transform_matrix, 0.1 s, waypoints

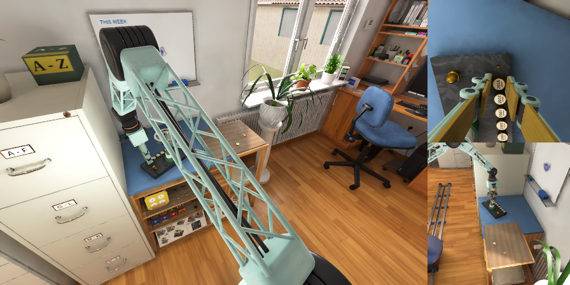R 953 69 57, 1 -12 -99, 99 10 0, 28. Base. Camera 53 164 817, 66 -42 -62, -54 -84 0
matrix: -0.101 0.995 0.012 0.953 0.987 0.102 -0.123 0.069 -0.124 0.000 -0.992 0.057; gripper: 0.028
base: 0.000 0.000 0.000

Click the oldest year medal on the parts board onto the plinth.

matrix: -0.102 0.995 0.010 0.952 0.987 0.102 -0.122 0.069 -0.122 -0.002 -0.993 0.057; gripper: 0.029
